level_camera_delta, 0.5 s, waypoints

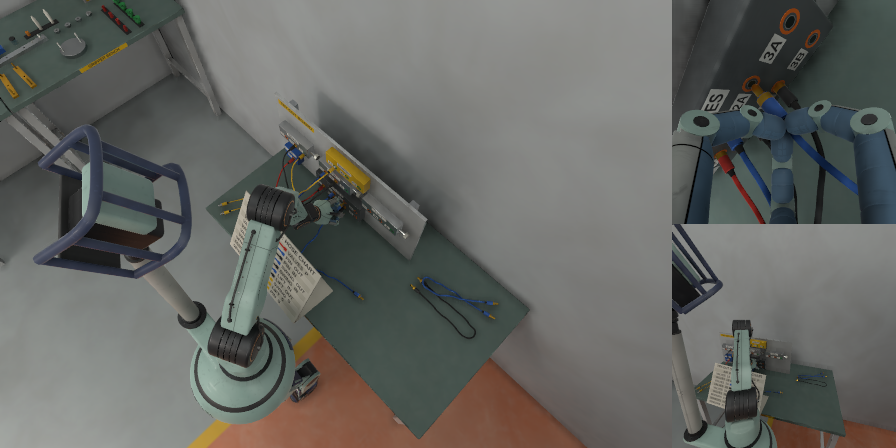R -32 1418 729, 48 74 47, -48 67 -57, 2, tips 0 -8 131, 10 4 133, -8 3 134. Base. Camera 2278, -2 90 43, 100 2 0

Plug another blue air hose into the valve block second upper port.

R511499511499500500498t500504497i490496493m511495492 B500500500
